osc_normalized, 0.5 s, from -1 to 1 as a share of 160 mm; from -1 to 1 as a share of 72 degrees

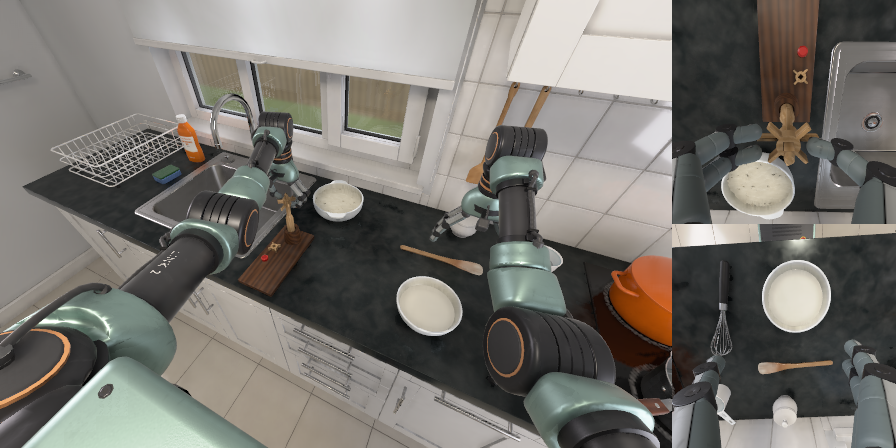R 640 -49 245, 0 0 -100, 0 100 0, 126, tips 0 -75 146, 12 74 147, -12 74 147. L 655 449 176, -1 -1 -100, 4 100 -1, 43, tips 0 31 129, 12 -29 131, -12 -29 131. Base. Head 26 44. Camera 130 37 712, 65 31 -69, 43 -90 0

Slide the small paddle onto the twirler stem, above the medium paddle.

[0.000, 0.000, 0.000, 0.000, 0.000, 0.000, -1.00, 0.000, 0.000, 0.000, 0.000, 0.000, 0.000, 0.000, 0.000, 0.000, -0.002, 0.004, 0.053, 0.000, 0.000, 0.000, 0.38, 0.000, -0.025, -0.007, 0.000, 0.013, -0.006, 0.000, 0.013, -0.006, 0.000, 0.000, 0.000, 0.000, 0.000]
